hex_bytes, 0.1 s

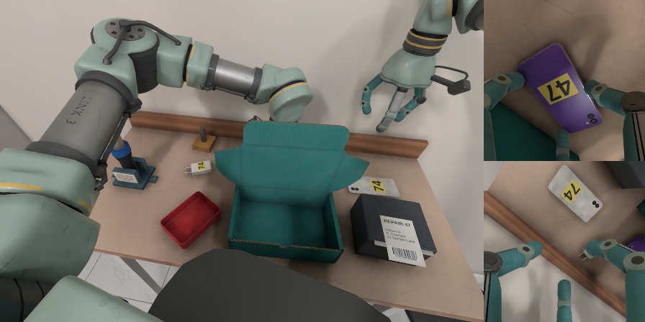R 326 315 438, 0 100 0, -100 0 -6, 60, tips 0 -38 147, 33 19 147, -33 19 147. L 88 464 393, 1 100 0, 33 0 94, 87, tips 0 35 149, 50 -32 147, -50 -32 147. Base. Camera 1310, 0 73 69, 100 0 0

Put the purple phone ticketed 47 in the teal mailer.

80080080080080080093E8008008008008008008008008007FD80080D8008008007F48007D37EE800800800800800800800800800
